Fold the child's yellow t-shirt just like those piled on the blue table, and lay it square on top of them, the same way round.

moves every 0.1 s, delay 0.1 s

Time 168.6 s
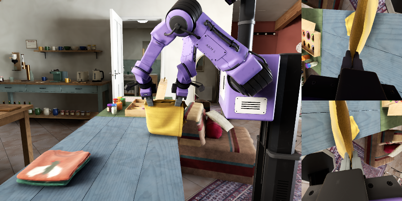C510 R537556499491581557506443582007e568461531 L503556502518581555494557418007e532469407

R500517481 L500517481499500500500
R500519480e484518485 L500519479
R500521479498500501500 L500521478
R500523477 L500523477498500501500
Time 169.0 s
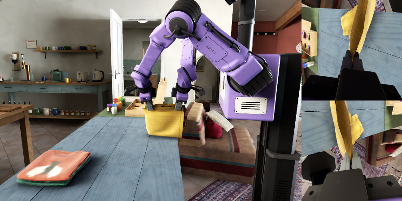C510 R537560494491582557506443582007e565464525 L503561496518582555494556418007e531470404

R499525476498500501500 L499525476
R499526475498500500500e484524482 L499526475498500501500
R499527475497500500500e481529487 L500527475498500500500
R500528475497500500500e478534492 L499528475497500500500
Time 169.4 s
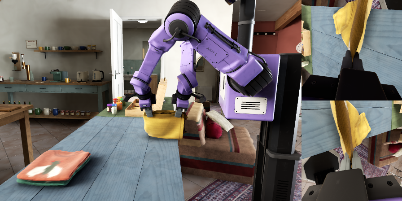C510 R536568487490582556507445583007e561469519 L502568489518583553494555417007e529473400

R500528476496500501500e476538496 L500528476497501500500
R500529476496500501500e476541498 L500529476496501501500
R500529477496500501500e478542499 L500529477496501501500
R500529477e480543499 L499528477496500501500
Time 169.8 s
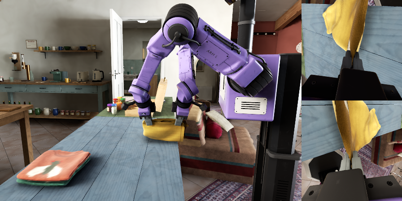C510 R535576479490584553507447585007e556479516 L502577481518584551493553415007e528476397

R500528478497500501500e482544499 L499528478
R500527479497500501500e484544500 L500527479497500501500
R499525480497500501500e487542499 L500525480497500501500
R499524481497500500500e489542500 L500524481e491519495
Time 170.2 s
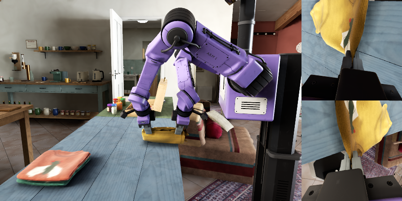C510 R535585472490586551507450586007e550491514 L501585475518586548493550414007e526479396

R500522482497500500500e491541500 L500522482498500500500e491520493
R500520483e493540500 L500520483498500500500e492519493
R500518485498500501500e495535499 L500518484e493518494
R500516487e497530499 L500516487e494516495
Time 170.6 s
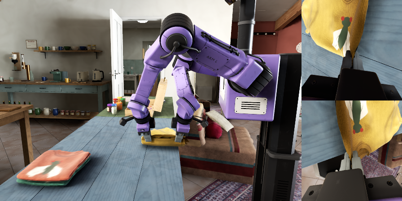C510 R534591466490587549507452587007e548503513 L501592469518587546493548413007e525483393

R501511492 L501511491e495513496
L501506495499500501500
hold
hold
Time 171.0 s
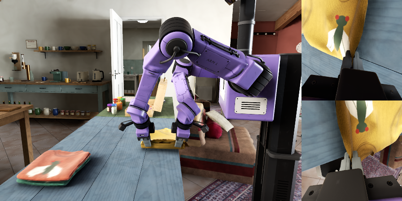C510 R534595463490587548507453588007e547510511 L500596465518587546493547412007e524486391

hold
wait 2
L501501501
R501501501
hold
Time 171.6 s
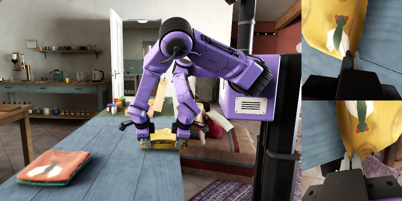C510 R534595463490587548507453588007e547510511 L500596465517588545493547412007e524486392

L501500501
hold
hold
R501500500500500500534 L501500501500500500535
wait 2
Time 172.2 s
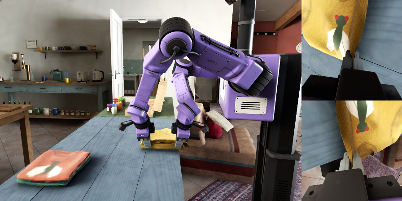C510 R534596463490587548507453588025e547510511 L500596466517588545493547412010e524486392

L502501500
hold
hold
hold
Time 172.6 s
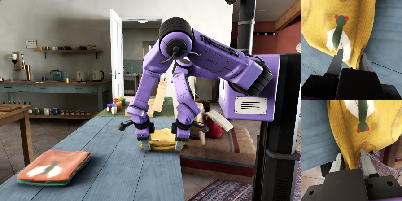C510 R534596463490587548507453588041e547510511 L500596466518587545493547412042e524486392

hold
L502500500
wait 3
R501496496499500500500e498509505 L501496495
R501492492e499511504 L501491491499500500500
R500486487498500500500e499509503 L501486486498500500500
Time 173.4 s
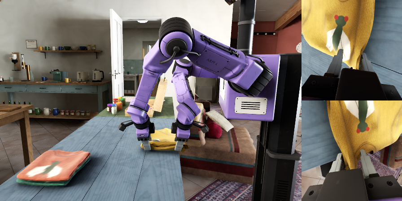C510 R534595463490587548507453588041e547510511 L501596465518587545493547412042e524486391

R500482486497500501500e499507503 L501482485497500500500
R500476485496500501500e498506505 L500476485496500501500
R501474487495500501500e498502507 L500473486495500501500e510482499
R501472491494500501500e498497511 L501472490494500501500e511480504
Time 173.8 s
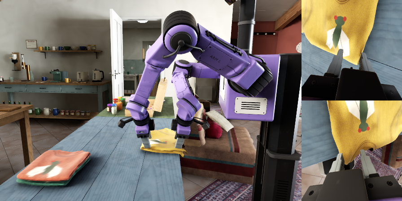C510 R534590458490589545507455589041e547512512 L500591461517588543493545411042e527481389

R500472496493499501500 L501472494493499500500
R500471501492498501500 L501472498491498500500
R501473505491497500500 L501474501491497500500
R501476509491496500500 L501476504490496500500
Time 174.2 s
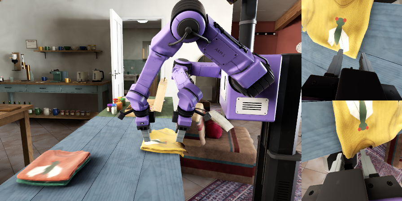C510 R534582455489591539507461592041e546509516 L500582457516591538494539408042e532474390

R501479512491495500500 L500479506491495500500
R501482513492495500500 L500482507491495500500
R500485514493495500500 L500485508492495500500
R501490511495496500500
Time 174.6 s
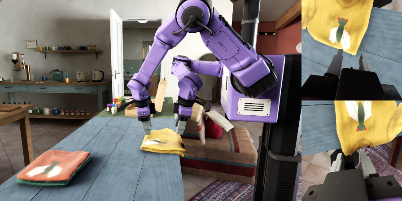C510 R534574457487594530502470595041e545506527 L500575458515594530498530405042e535467398

hold
L501498502
hold
hold
